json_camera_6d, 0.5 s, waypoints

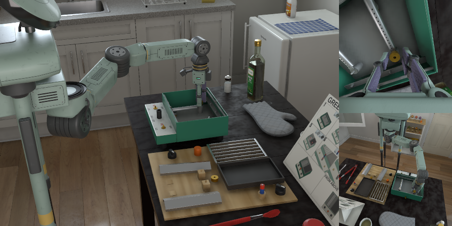R 133 -55 1960, 4 89 46, 22 -45 86, 34. Base. Camera 939, -4 -89 -45
{"arm": {"position": [0.133, -0.055, 1.960], "rotation": [-0.975, -0.068, 0.212, 0.220, -0.455, 0.863], "gripper": 0.034}, "base": [0.000, 0.000, 0.000]}

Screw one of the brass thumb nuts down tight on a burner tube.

{"arm": {"position": [0.133, -0.055, 1.959], "rotation": [-0.986, -0.042, 0.164, 0.165, -0.457, 0.874], "gripper": 0.000}, "base": [0.001, -0.001, 0.000]}
